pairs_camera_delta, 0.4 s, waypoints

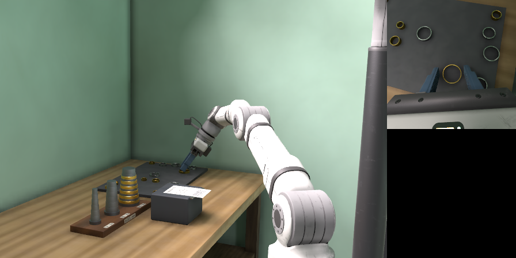R -34 138 1761, -58 80 15, 3 -16 99, 50. Base. Camera 465, 2 -99 -17

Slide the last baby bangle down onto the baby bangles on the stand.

position x=+1 y=+7 z=+1 grip=-8 | base forward=+0 left=+0 turn_left=+0.0
